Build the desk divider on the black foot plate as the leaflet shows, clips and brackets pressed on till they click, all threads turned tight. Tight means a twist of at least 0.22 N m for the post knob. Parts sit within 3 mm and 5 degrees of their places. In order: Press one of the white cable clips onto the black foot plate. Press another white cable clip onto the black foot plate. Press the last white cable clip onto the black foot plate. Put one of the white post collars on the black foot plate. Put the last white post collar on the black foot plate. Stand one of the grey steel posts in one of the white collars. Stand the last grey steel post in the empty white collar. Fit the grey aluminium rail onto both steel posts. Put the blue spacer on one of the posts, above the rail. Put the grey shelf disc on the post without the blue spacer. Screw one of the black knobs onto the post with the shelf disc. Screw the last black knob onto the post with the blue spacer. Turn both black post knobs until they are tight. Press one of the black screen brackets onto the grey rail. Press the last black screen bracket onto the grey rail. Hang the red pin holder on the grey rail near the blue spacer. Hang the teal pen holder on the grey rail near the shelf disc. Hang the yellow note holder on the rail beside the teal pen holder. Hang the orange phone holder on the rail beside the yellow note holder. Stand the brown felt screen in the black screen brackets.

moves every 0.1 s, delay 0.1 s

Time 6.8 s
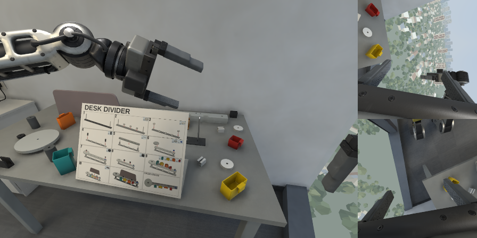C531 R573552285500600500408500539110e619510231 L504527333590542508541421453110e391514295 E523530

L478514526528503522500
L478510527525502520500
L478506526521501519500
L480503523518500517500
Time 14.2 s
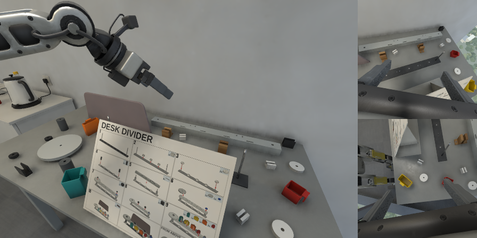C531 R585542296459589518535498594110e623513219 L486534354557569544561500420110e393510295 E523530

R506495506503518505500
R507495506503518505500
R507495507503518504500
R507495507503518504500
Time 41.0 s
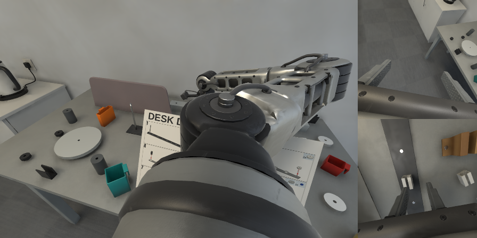C538 R525608378500600500519500598040e573532328 L378532200449570551571500571110e449508116 E425538

R519495545500486500500e486504517
R518496544500487500500e482503521
R516496539501488499500e483502518
R513497532501490499500e485503514
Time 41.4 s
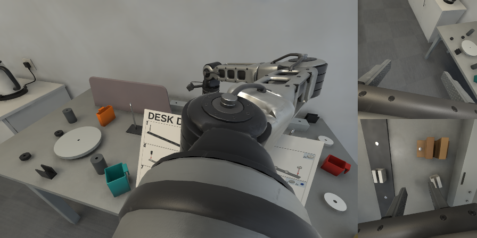C538 R533606396500600499500501600046e566534336 L378531200449570551571500571110e449508116 E425538

R509498521501493500500
R505499512500496500500
R502499506
hold
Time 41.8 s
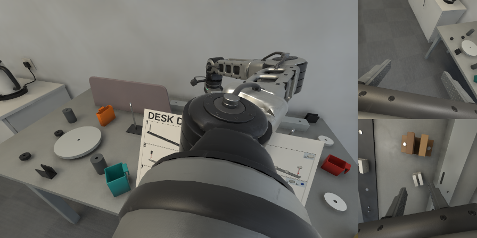C538 R537605406500600499489501599046e561535341 L378531200449569551571500571110e449507116 E425538

hold
hold
hold
R501504500
R501509499
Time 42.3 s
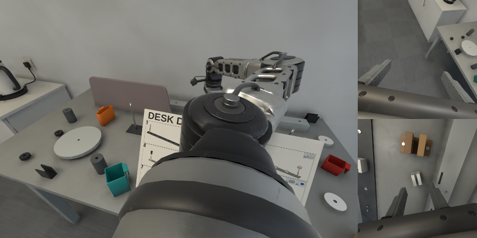C538 R537605407500600499489501599046e561535341 L378531200449569551571500571110e449507116 E425538

R499517499501500500500
R499522499
R499521499
R500518500
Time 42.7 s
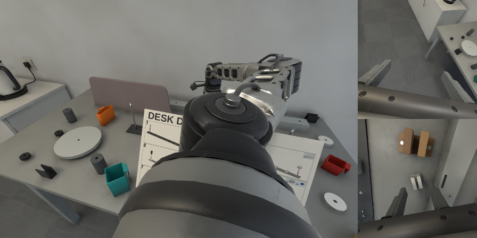C538 R537612407500600500489500599046e560536341 L378531200449570551571500571110e449507116 E425538

R500516500
R500515500
R500513500
R500510500e498507501
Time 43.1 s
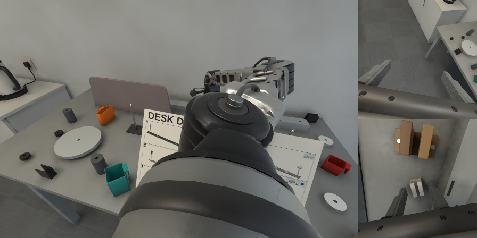C538 R537619407500600500489500599046e558538343 L378531200449570551571500571110e449507116 E425538

R500505500
hold
hold
hold
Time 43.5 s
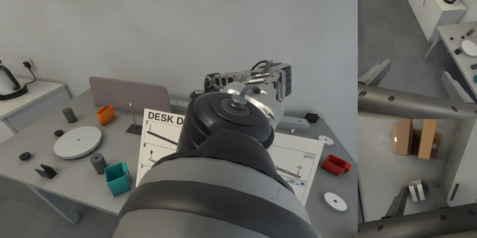C538 R537622407500600500489500599046e558539343 L378531200449569551571500571110e449507116 E425538

R500500500500500500469
hold
hold
hold
R500498500
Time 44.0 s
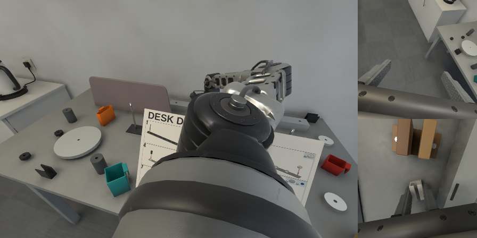C538 R537622407500600500489500599023e558539343 L378531200449569551571500571110e449507116 E425538

R500493500
R500487500
R500480500
R500479500
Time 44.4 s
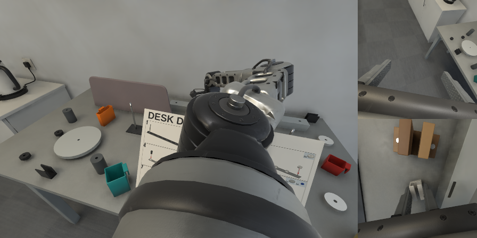C538 R537619407500600501489499599023e559538342 L378531200449570551571500571110e449507116 E425538

R500484499
R500491500
hold
hold
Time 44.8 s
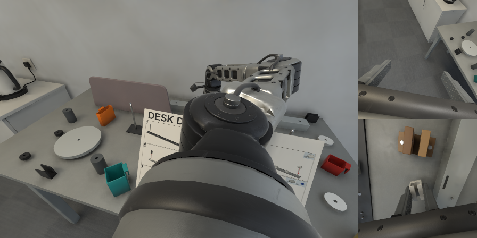C538 R537612406500600501489500599023e560536341 L378531200449570551571500571110e449507116 E425538

hold
R496499498500501500500
R491496495500502500500
R484492491500503500500
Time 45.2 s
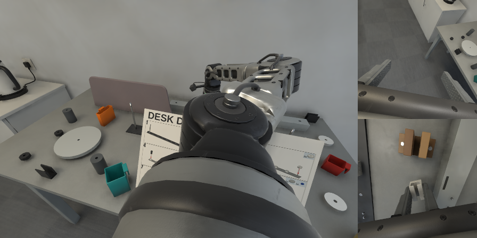C538 R536611406500600500490500599023e560535341 L378531200449570551571500571110e449507116 E425538

R477489486500505500500e504498497
R469486481500507500500
R463484478500508500500
R459488475499509500500
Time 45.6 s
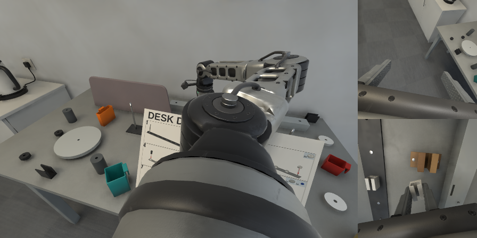C538 R525606399500600501498499600023e562534340 L378531200449570551571500571110e449507116 E425538

R457493474499509500500e494500505
R456501474500509500500
R456508475500509501500
R459515476500510501500
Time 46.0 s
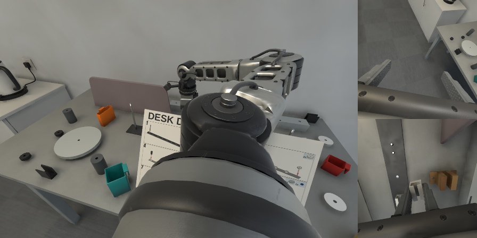C538 R506605388501600501511499599023e560533342 L378532200449569551571500571110e449508116 E425538

R462520478499509500500
R468520481499508500500
R475517485500506500500
R483512489500504501500
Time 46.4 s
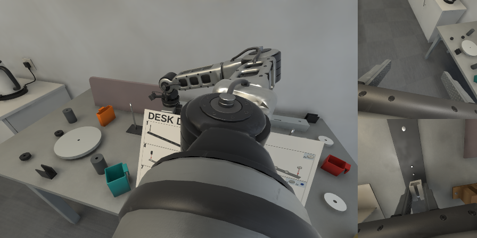C538 R491613379501600500524500597023e552533348 L378532200449570551571500571110e449508116 E425538

R490507494500502500500
R496503498500501500500
R499500499
hold
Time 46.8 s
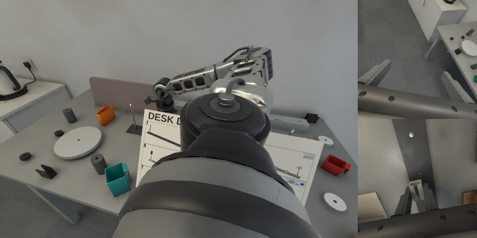C538 R487616377501600500527500596023e548533350 L378532200449570551571500571110e449508116 E425538

hold
R498502503
R496503506
R494505509
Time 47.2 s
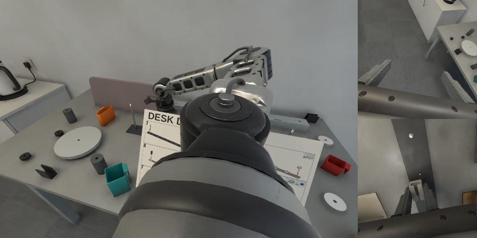C538 R486616378501600500527500596023e547533350 L378532200449569551571500571110e449508116 E425538

R494506510501501500500
R496508507e494504502
R498509503
R499508501
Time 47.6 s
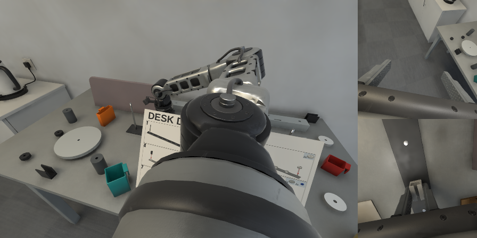C538 R484619381501600501528499596023e544533352 L378532200449570551571500571110e449507116 E425538

R500506500
R501504500
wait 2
R500504500
R500507500
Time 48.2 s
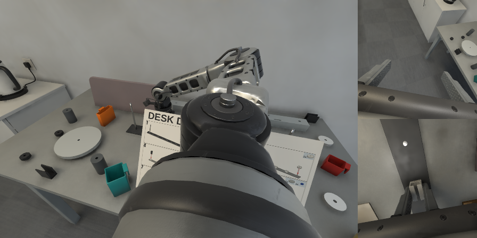C538 R484620381500600501527499596023e542534353 L378532200449569551571500571110e449508116 E425538

R500510500
R501513500
R501516500
R501518500 L499500503
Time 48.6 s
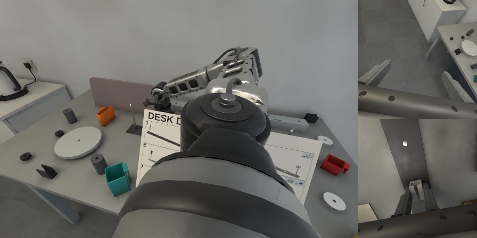C538 R484621382500600501528499596023e542534354 L378532200449569551571500571110e448508117 E425538

R501518500
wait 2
R501515500
R501512500
R501507500
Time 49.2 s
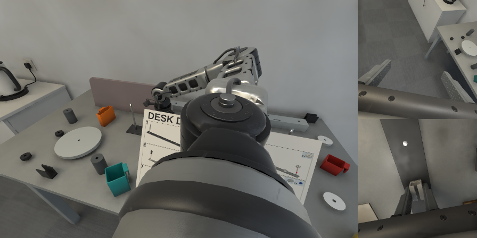C538 R484621382500600501528499596023e541534354 L378532200449569551571500571110e448508117 E425538

R501502500
R500499500
R500497500
R500496500
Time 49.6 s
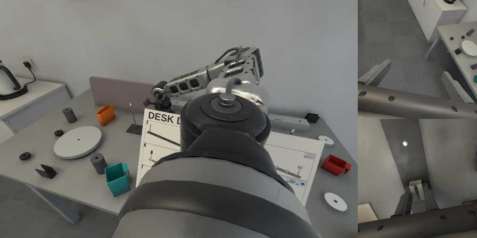C538 R484620381500600501528499596023e542533353 L378531200449570551571500571110e449507116 E425538

hold
hold
R500498500
R500500501500500500515
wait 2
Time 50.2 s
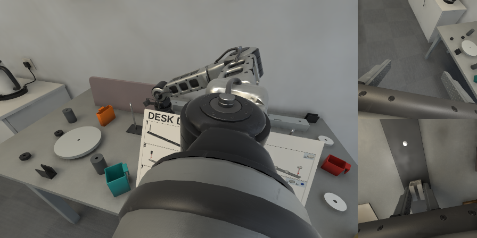C538 R484621381500600501528499596038e542533353 L378531200449569551571500571110e449507116 E425538

hold
R500500499
R500495499
R500489500
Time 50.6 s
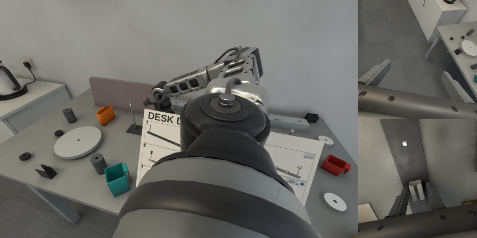C538 R484620381500600500527499596038e542533353 L378531200449570551571500571110e449507116 E425538

R500480500
R500474500
R500477500
R500485500
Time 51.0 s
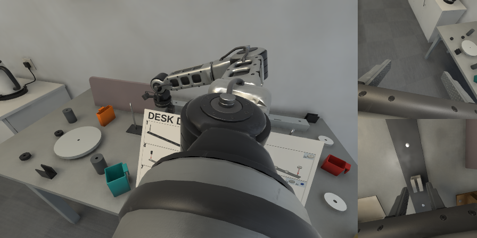C538 R484611381500600501527499596038e545533352 L378531200449569551571500571110e449507116 E425538

R500493500
hold
hold
hold
B500500496
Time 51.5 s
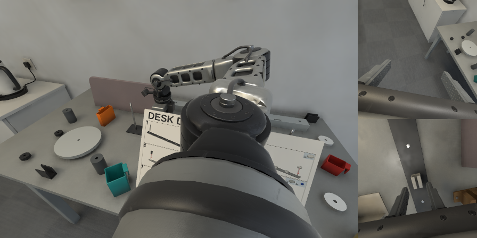C538 R484608381500600501527499596038e546533351 L378531200449570551571500571110e449507116 E425538

B500500486
B500500473
R501500500 L500500501 B500500459
B500500446
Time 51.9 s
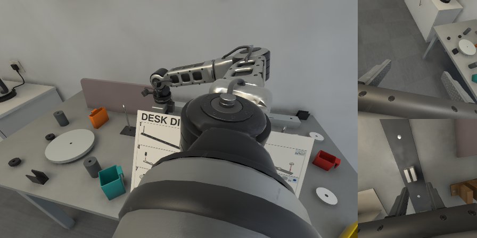C538 R484608381500600501527499596038e544533352 L378531200449569551571500571110e450507115 E425538

R501500500 L500500501 B500500437
R501501500 L500500501 B500500431
R501501500 L500500501 B500500427
B500500427
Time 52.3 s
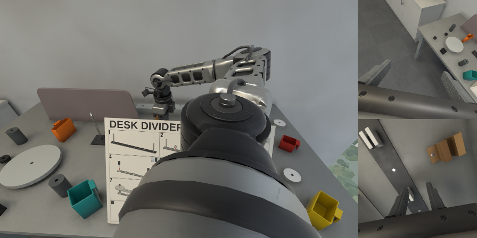C538 R485609381500600501527499596038e543533352 L378531201449570551571500571110e452507114 E425538

B500500430
B500500436
B500500444
B500500456
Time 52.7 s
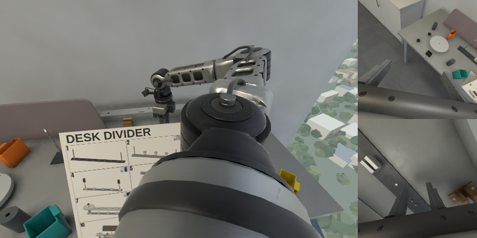C538 R485609381500600500527499596038e544533351 L378531201449570551571500571110e451507115 E425538

R499499500 L500500499 B500500469
B500500483
R498500500 L500500498
hold
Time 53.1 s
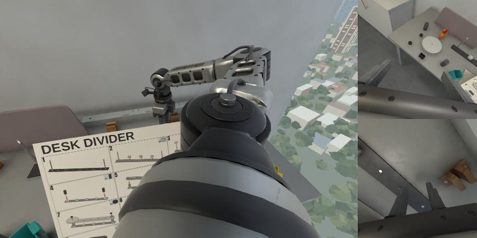C538 R484608381500600500527500596038e547533351 L378532200449570551571500571110e449507116 E425538

hold
hold
hold
R500496500500499500500
R503492501500497500500
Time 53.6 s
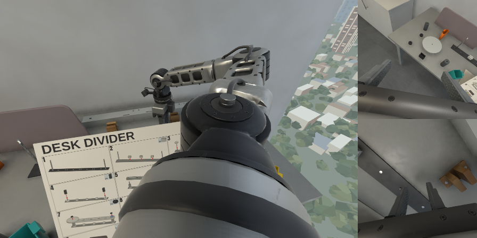C538 R484609381500600500528499596038e546533351 L378531200449569551571500571110e449507116 E425538

R512491506500494500500
R521493512500491500508
R532496517500488500500
R539499521500487500500
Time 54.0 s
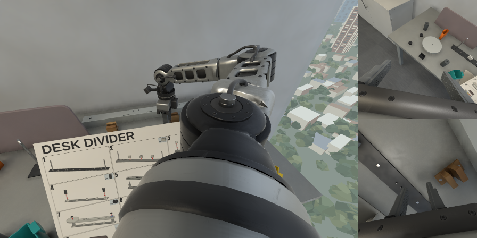C538 R489605384500600501519499598044e550532349 L378532200449569551571500571110e449507116 E425538

R543500524500486500500e517501488
R545500524500485500500e515503489
R545500524500485500500e513502490
R545500524500485500500e508501494
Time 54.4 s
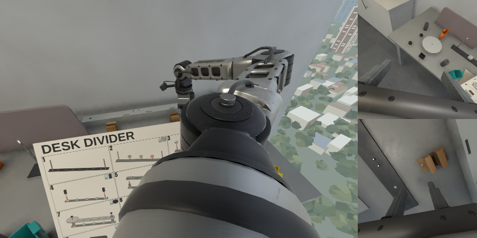C538 R507605393500600500498500600046e557533344 L378531200449570551571500571110e449507116 E425538

R544500523500485500500e506502495
R544500523500486500500e503502498
R543500523500486500500e500504500
R542500523500486499500
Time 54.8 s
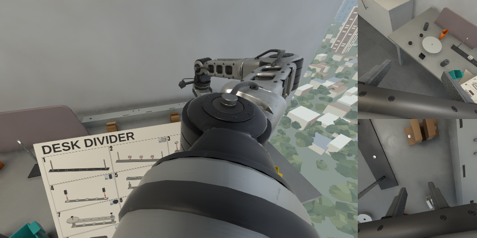C538 R526605403499600500477500597046e560533342 L378532200449569551571500571110e449507116 E425538

R536500519500487499500
R528500515501490500500
R519500510501493500500
R512500507500496499500
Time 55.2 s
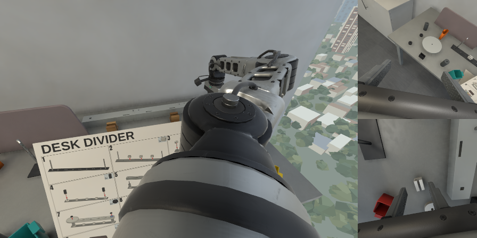C538 R542605412499600500460500592046e558534343 L378531200449569551571500571110e449507116 E425538

R505500503500498499500
R501500501
hold
hold
